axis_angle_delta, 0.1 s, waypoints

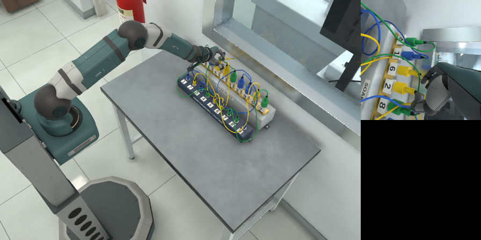R 822 -98 1001, 46 -57 -68, 78 62 0, 15, tips 17 26 107, 17 68 108, 6 44 75. Base. Camera -70 -766 2125, 38 42 -82, 73 -68 -1

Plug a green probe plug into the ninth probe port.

position: 0.6 -1.0 -1.3; rotation: -0.13 0.16 0.98 0.3; gripper: 1.6; thumb: 0.0 0.0 0.0; index: 0.0 0.0 0.0; middle: 0.0 0.0 0.0
base: 0.0 0.0 0.0
